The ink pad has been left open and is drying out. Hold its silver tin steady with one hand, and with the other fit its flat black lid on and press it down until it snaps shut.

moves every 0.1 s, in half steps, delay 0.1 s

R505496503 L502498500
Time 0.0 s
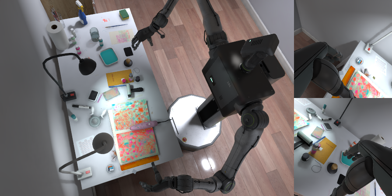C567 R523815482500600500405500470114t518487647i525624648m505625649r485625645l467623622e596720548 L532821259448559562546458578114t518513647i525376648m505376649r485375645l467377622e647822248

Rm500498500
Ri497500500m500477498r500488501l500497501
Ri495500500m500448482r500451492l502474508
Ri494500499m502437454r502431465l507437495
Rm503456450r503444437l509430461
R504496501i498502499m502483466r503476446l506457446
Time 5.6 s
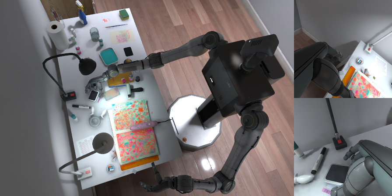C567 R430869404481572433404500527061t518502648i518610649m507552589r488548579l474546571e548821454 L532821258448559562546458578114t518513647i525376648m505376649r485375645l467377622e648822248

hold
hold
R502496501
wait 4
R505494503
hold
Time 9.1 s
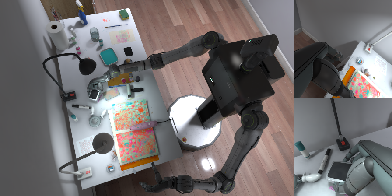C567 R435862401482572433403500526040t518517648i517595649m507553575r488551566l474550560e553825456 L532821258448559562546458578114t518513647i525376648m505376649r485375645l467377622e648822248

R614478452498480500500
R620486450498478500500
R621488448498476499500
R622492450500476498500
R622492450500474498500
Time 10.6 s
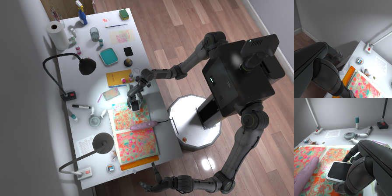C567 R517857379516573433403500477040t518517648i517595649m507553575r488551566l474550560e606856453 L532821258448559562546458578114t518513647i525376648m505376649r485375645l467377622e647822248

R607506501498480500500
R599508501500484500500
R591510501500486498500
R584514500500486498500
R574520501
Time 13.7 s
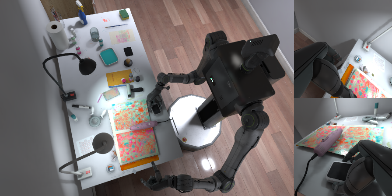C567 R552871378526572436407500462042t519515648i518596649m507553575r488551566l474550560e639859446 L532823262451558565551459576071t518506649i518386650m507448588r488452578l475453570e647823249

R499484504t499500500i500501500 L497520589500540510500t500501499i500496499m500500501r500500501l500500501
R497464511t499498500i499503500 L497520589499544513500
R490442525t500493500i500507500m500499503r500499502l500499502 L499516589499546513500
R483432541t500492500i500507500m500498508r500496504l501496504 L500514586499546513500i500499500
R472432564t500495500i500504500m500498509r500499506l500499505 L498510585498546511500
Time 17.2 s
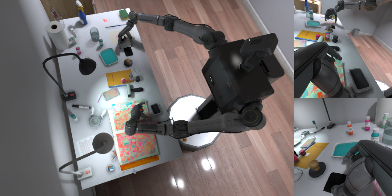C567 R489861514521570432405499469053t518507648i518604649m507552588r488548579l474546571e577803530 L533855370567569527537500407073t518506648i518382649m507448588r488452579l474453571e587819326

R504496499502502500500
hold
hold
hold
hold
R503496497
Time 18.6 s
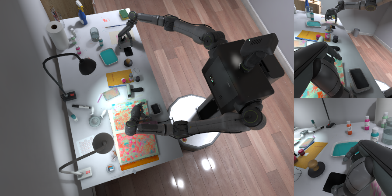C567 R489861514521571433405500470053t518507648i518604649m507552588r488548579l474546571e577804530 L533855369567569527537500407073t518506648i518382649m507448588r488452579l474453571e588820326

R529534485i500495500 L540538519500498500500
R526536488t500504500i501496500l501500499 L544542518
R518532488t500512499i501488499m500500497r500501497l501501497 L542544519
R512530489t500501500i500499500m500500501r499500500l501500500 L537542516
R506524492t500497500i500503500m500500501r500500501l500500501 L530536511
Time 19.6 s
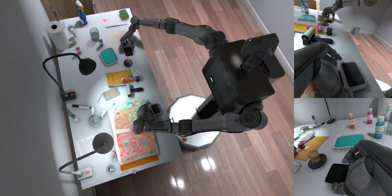C567 R494871511521571432405500470044t520513648i519598649m507552588r488548579l475546571e580809527 L545869375565571528538501408073t518506648i518382649m507448588r488452579l475453571e600832333

L508512500
Rt496498500i498503500
hold
Rt497501500i499499500 Lt500497500i500501500
R503504497t498505500i500495500 Lt500494500i500505500
R503502497t499509500i500491500 Lt500494500i500508500
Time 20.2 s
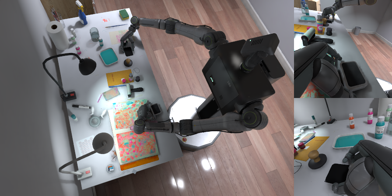C567 R494871511521571432405500470044t519513648i518598649m507552588r488548579l475546571e580809527 L545870375564572528538502408072t518505648i518382649m507448588r488452579l475453571e601832333

Rt499512500i500488500 Lt500494500i500505500
R505500497t498501500i499497500 Lt499495500i500503499
Rt499513498i501487498m500500498r500500498l500500499 Lt499498500i500500499
Rt500526494i502474494m500500496r500500496l501500497 Lt500491501i500507501m500500499r500499498l500500499
Rt501536490i504466490 Lt500485500i500513501m500500496r500500496l500500497
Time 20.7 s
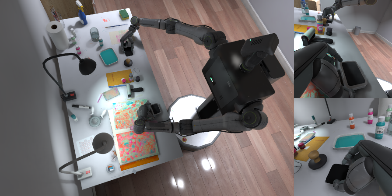C567 R494871510521571432405500470030t520522648i518588649m507552588r488548578l475546571e580809528 L545870375564572528538502408060t518497648i518390649m507448588r488453579l475454571e601833333

Rm500500496r500500496l501501497 Lt500489500i500510501
Rt501533490i503468490m500500496r500500497l501501497 Lt500489500i500511500m500500496r500500496l500499497
R504500499t501530492i503471492m500500496r500500497l501501497 Lt501490500i501509500m500500496r500500496l500499497
Rt500526493i502475493m500500496r500501497l500500497 Lt501492500i501508500l500499497
Rt500523495i502478495m500500496r500501497l500500497 Lt500493500i500506500m500500496r500500497l500499497
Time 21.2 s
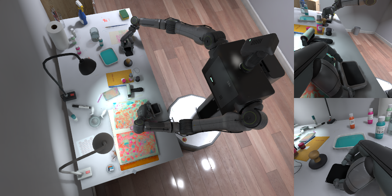C567 R494871510521571432405500470028t520524648i518587649m507552580r489548572l475548565e581809528 L545870376564572527537502407057t518494648i518392649m507448582r489453573l476452565e600832334

Rt500519496i502481496m500500497r499501497 Lt500494500r499499498l499499498
Rt500517496i502483496m500501497r499501497l500501498 Lt500495500i500505500m500500499r499498499l499500500
Rt499515497i501485497 Lt500496500i500504501m500500502r499498501l500501502
Ri501486497r500501498l500501499 Lm500500503r500499503l500501503
Rt499517497i501483497r500502499l500501499 Lm500500504r500500503l500501503
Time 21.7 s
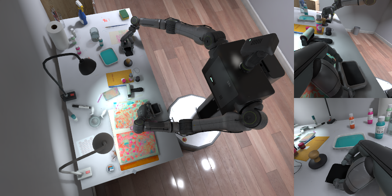C567 R494871510521571432405500470029t520523648i518587649m507553575r488549568l474549562e581809528 L545870376564572527537501407058t518495648i518391649m507448580r488451571l475452564e600832334

Rt500519496i502482496 Lt500497500i500504500m500500503r500500503l500501503
R502498500 Lm500500503r500500503l500500503
R504488499 L506508499499500494500i500503500l499500503
R503472497 L506506499499500496500m500500502r500500502
R505450495 L504506501498500499500
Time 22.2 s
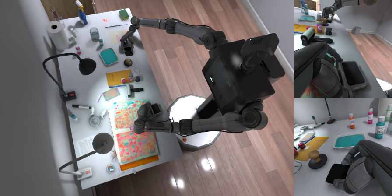C567 R494871510521571432405500470029t519523648i519587649m507553575r488551567l474549561e581809528 L545870375564572527538501407058t518495648i517391649m507448585r489452575l476453567e601833334

R509432486 L504504501498502499500l499500502
R518420471t500518496i501483496r500501499 L505504503498502500500m500500501
R529414452500498500500 L505502503498502500500
R541416430 Lr500500501
R551424414
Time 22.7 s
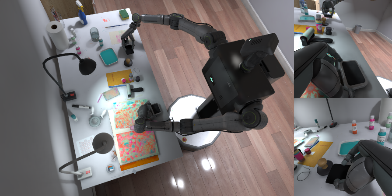C567 R496858506521571433405500470029t518523648i518587649m507553575r488552566l474549561e590804537 L545870376562574525538501407058t518495648i518391649m507448586r489452576l475454569e602833335

R558436400498498500500
R562446390
R565460385t501517497i502484497
R566472383498498499500
R568482381
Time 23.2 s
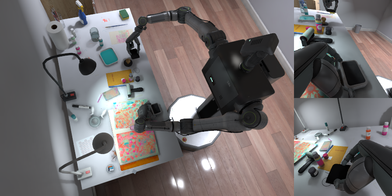C567 R509844482522571434405500469029t518524648i518587649m507553575r488552566l474549561e604796547 L545870376562574525537500407058t518495648i517391649m507448587r489452577l475454569e602833335

R568490381498498500500
R568494381498498500500
R568496381498496500500t501515497i502485497
R566498381
R566500381
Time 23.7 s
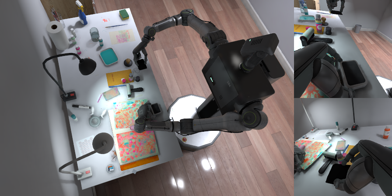C567 R523842459523571433406500467029t518524648i518587649m507553575r488552566l474549561e609803545 L545870376562574525537500407058t518495648i517391649m507448587r489452577l475454569e602833335

R566504381500498500500
R568508381
R564516384500498500500
R563524386500496500500
R558536393
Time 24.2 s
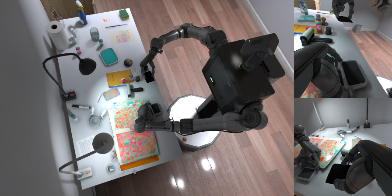C567 R537844433524571434406500466029t518524648i519587649m507553575r488552566l474549561e614826529 L545870376562574525537500407058t518495648i517391649m507448587r489452577l475454569e602833335

R557544398
R552548409
R548548418500498500500
R539542433
R532536445
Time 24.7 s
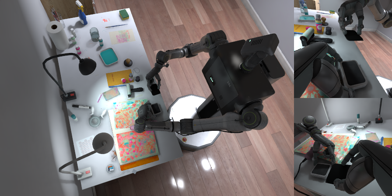C567 R550854410525571434406500465029t518524648i519587649m507553575r488552566l474549561e629852492 L545870376562574525537500407058t518495648i517391649m507448587r489452577l475454569e602833335

R522524464
hold
hold
hold
hold
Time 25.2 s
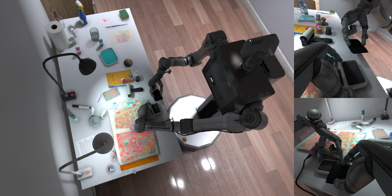C567 R553859404525571434407500464029t518524648i519587649m507553575r488552566l474549561e634855484 L545870376562574525537500407058t518495648i517391649m507448587r489452577l475454569e602833335

hold
hold
R500500500
hold
hold
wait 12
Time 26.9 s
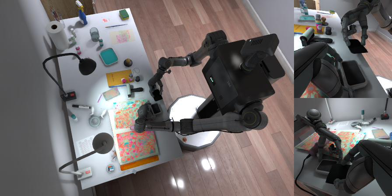C567 R553859404525571434407500464029t518524648i519587649m507553575r488552566l474549561e634855484 L545870376562575525538500407058t518495648i517391649m507448587r489452577l475454569e602833335

hold
hold
hold
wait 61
R501498479 L504502499500500500500t500497501
R500498459500502500500 Lt500500501i501501501m500500501l500500501
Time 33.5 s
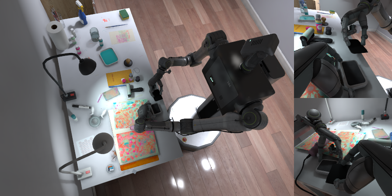C567 R553859404525571434407500464029t518524648i519587649m507553575r488552566l474549561e634855484 L545870376562575525538500407058t518495648i517391649m507448587r489452577l475454569e602833335

R499496435 L504502501t500502500i501499500r499500501l500500502
R498496422500504500500 Lt500503500i500499500m500500502
R497496418 L502502501500502498500t500503500i500499500m500500501r500500501
R498496422
R500500430502502500500 Ll500499501
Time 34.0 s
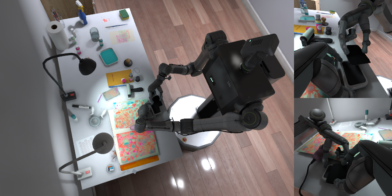C567 R552859390524570433406500466029t518524648i519587649m507553575r488552566l474549561e635859464 L545870376561575525538500407062t518499648i518389649m507448588r488452578l475454570e602834336

R498506441 Ll500499502
R500514459
R501520477500500500500 L504502499
R502516491
Ll499499501
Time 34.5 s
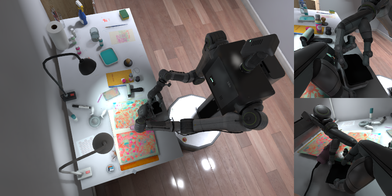C567 R552861380524571433406501467029t518524648i519587649m507553575r488552566l474549561e637859446 L545870376561576525537500407063t518499648i518389649m507448588r489452579l475454571e602834336

hold
hold
hold
hold
Ll500500501
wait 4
Ll499500500
hold
hold
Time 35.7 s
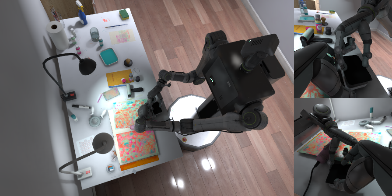C567 R552862380524570433406501467029t518524648i519587649m507553575r488552566l474549561e638859446 L545870376561576525537500407063t518499648i518389649m507448588r489452579l475453571e602834336

hold
hold
hold
hold
Ll500500501
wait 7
Ll501500500
hold
hold
hold
Ll499500500
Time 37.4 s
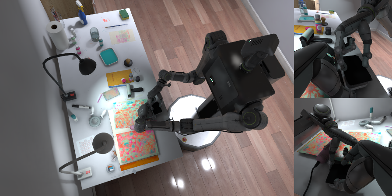C567 R552862380524570433406501467029t518524648i519587649m507553575r488552566l474549561e638859446 L545870376561576524537500407063t518499648i518389649m507448588r489452578l475454571e602833336

hold
hold
hold
hold
Ll500499501
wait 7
Ll499500500
hold
hold
hold
Ll500500501
hold
hold
hold
hold
hold
hold
R502504500 Lt500499500i500502500
R503508497 Lt500496500i500504500
R503510497 Li500505500l500500499
R503510497 Lt500485501i500515501m500500497r500500497l500499497
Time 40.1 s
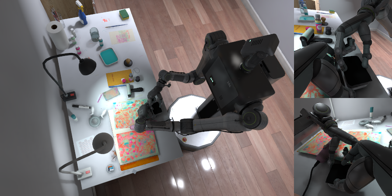C567 R552863380524571433406501467029t518524648i519587649m507553575r488552566l474549561e638859446 L545870376561576525537500407060t518497648i518392649m507448588r489452579l475454571e602834336

Lt501479500i501521500m500500496r500500496l501500497
Lt501482500i501518500m500500496l501499497
Lt500483500i501516500m500500496r500500497l501499497
Lt500485500i501515500m500500496r500500497l500500497
Li501514500m500500496r499500497l500500497
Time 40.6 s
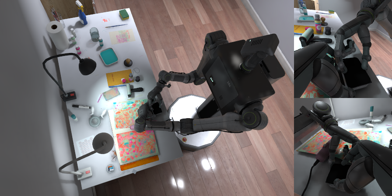C567 R552864379524570433406501467029t518524648i519587649m507553575r488552566l474549561e639859445 L545870376561575524537500407056t518495648i518394649m507448582r489452573l476452566e602833336

Lt501486500m501500496r499500497l500500497
Lt500487500i500513500m501500496r500499497
Lt500488500m500500497r500499497l500499497
Li500512500m500499497
Lt500489500i501511500r499499498
R502500500 Lt500490500i501510500m500499499r499498499l500499499
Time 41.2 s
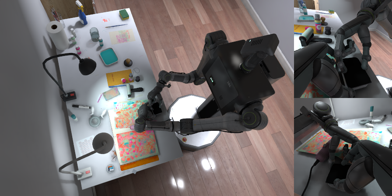C567 R552864379524570433406501467029t518524648i519587649m507553575r488552566l474549561e639859445 L545870376562575525537500407057t518495648i518394649m508447575r488452568l475451561e602833336

R501504498 Lt500491500
R501508498500500498500 Lt500492500i500508500r500498499
R501512498 Lt500494500i500507500m500500501r500499500l500500501
R502512500 Lt500495500i500506500m500500503r500500502l500501502
R502514501500498500500 Lt500496500i500505500m500501504r500501503l501501503
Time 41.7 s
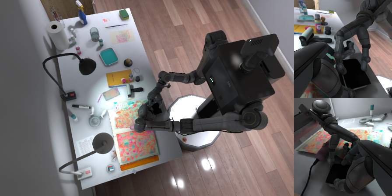C567 R552866379525570433406501467029t518524648i519587649m507553575r488552566l474549561e639859445 L545871376562575524537500407058t518496648i518393649m508447576r488450568l474451561e602833336

R502514501 Lm500501505r500501504l501501504
R502518501500496500500t500517496i501484496 L502500500t500496500i500504500m500501504r500501504l501501504
R502522501t500518496i501483496 Li500504501m500500504r500501504l500501504
R504526501t500519496i501482496 Lt500497501m500500503r500501503
R504530501503498497500t499522495i501479495 Lm500500503r500500502l500500503
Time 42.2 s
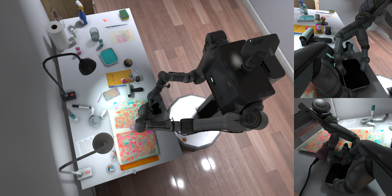C567 R552867379525569433406500465029t521524648i520587649m507553575r488551566l474549561e639859447 L545870376561575524537500407058t517496648i517393649m508448583r488451574l475453566e602833336

R504534501503496497500t499523495i501478495 Lt501497500r500500502
R504536499t498524494 Lt501493500i501507500
R504536499i501477494 Lt501488500i501511500m500500498r500500498l500500499
Rt497525494 Lt501486500i502514500m500500496r500500497l500500497
Rt496526494 Lt501489500i502510500r500500497
